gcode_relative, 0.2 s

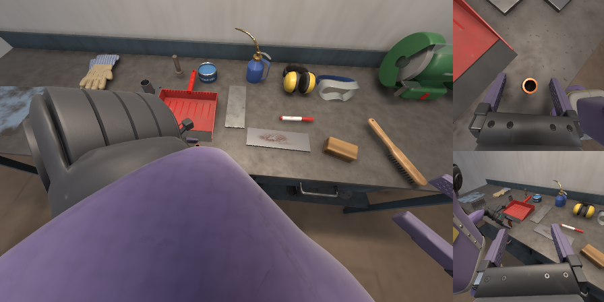R 258 -82 326, 13 98 -12, 99 -13 2, 68. L 146 299 33, 72 -13 -69, -17 -98 0, 68. Camera 64 48 507, 29 35 -89, 77 -64 0

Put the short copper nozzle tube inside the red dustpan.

T2 G91 G1 X-0.2 Y-0.4 Z-0.5 A0.0 B0.0 C0.0 S28.0
